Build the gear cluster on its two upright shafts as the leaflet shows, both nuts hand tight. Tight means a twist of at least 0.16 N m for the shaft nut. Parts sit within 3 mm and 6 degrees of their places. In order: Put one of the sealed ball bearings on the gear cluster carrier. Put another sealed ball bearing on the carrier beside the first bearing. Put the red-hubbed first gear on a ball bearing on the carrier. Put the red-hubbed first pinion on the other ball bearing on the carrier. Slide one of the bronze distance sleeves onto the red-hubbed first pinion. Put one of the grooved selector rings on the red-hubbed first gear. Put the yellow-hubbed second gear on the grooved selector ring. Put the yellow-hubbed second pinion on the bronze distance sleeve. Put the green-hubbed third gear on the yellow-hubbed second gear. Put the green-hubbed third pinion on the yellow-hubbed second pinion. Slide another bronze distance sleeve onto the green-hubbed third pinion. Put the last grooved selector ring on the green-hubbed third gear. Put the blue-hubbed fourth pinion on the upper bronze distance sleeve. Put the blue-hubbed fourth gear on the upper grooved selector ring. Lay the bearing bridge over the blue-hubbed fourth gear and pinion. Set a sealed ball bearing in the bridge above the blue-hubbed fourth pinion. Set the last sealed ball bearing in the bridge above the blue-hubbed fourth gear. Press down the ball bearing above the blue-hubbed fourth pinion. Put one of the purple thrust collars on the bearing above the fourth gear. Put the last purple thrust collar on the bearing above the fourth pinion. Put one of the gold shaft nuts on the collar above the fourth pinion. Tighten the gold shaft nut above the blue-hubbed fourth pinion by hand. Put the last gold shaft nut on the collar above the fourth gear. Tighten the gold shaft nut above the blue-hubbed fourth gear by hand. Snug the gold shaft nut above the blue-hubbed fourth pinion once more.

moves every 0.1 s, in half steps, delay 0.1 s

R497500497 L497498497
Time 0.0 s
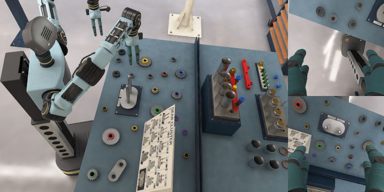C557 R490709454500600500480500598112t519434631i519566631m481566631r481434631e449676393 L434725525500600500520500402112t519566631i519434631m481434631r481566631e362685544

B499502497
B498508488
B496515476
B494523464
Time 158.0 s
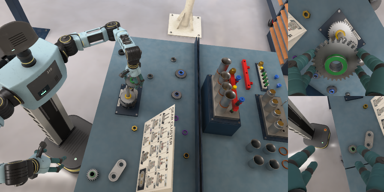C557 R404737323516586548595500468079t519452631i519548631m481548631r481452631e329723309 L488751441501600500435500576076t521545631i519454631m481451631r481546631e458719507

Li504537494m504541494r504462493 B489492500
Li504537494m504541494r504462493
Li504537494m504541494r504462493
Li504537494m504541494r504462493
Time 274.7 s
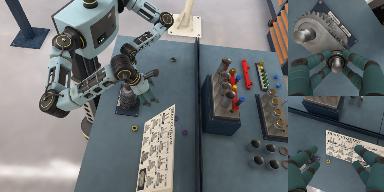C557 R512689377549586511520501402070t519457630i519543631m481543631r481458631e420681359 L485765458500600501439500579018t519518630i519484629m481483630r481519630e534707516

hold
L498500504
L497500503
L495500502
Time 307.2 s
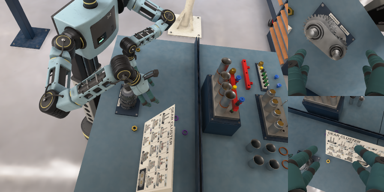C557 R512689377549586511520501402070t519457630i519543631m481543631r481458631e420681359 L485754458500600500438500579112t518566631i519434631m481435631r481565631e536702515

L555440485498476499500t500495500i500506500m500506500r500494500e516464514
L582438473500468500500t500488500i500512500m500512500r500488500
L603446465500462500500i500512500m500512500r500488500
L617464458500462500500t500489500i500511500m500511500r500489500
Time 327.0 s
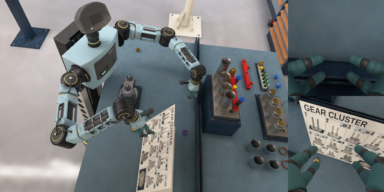C557 R510737361549587510520500402070t519457630i519543631m481543631r481458631e418729341 L583793446500600499506501600039t519528612i519472612m481473611r481527611e540732509

B522446499
B524443500
B524442500
B523445499
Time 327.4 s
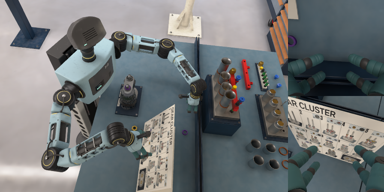C557 R506738335549586511520501402070t519457630i519543631m481543631r481458631e414729317 L580793420500600500507500600039t519528612i519472612m481473611r481527611e537732485

B521451499
B517458500
B513468500
B508480500
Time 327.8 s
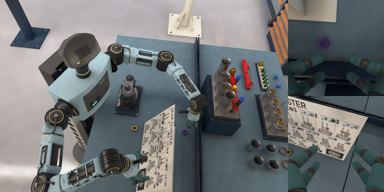C557 R503738311549586511520501402070t519457630i519543631m481543631r481458631e411729294 L577793396500600500507500600039t519528612i519472612m481473611r481527611e534732461

B504491500
hold
hold
hold
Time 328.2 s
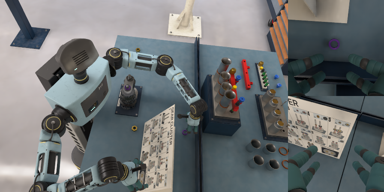C557 R502738306549586510520501402070t519457630i519543631m481543631r481458631e411729288 L576793391500600500507500600039t519528612i519472612m481473611r481527611e534732456

hold
hold
hold
hold
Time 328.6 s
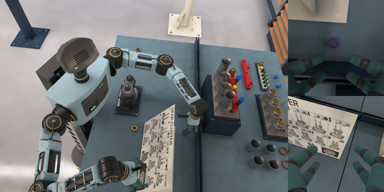C557 R502738306549586511520501402070t519457630i519543631m481543631r481458631e410729288 L576793391500600500507500600039t519528612i519472612m481473611r481527611e534732455

hold
L499510502
L498524499
L500548496
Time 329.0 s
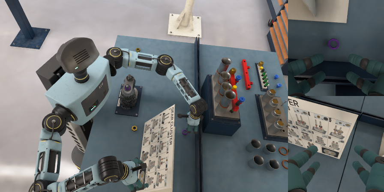C557 R502738306549586510520501402070t519457630i519543631m481543631r481458631e410729288 L576793391500600499507501600039t519528612i519472612m481473611r481527611e534732455

L501568494
L502580495
L502580496501498498500
L501568498
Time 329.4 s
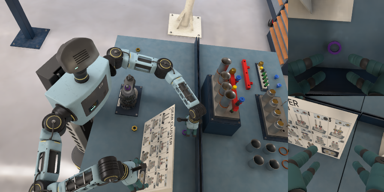C557 R502738306549586510520501402070t519457630i519543631m481543631r481458631e410729288 L576804390500600500507500600039t519528612i519472612m481473611r481527611e533737452

L498552499t500497498i500503498m500503498r500497498
L498534499
L497522501t500497498i500503498
Lt500497499i500503499m500503499r500497499
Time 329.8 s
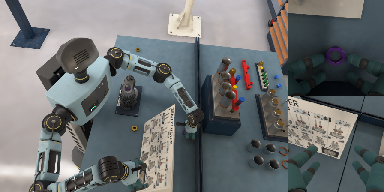C557 R502738306549586510520501402070t519457630i519543631m481543631r481458631e410729288 L577815389500600500506500600035t519525610i519474611m481475610r481525610e531741448

L498506504500500500500t500496499i500504499m500504499r500496499
Lt500495500i500505500m500505500r500495500
Lt500499500i500500499m500505500r500495500
Lt500501500m500505500r500495500
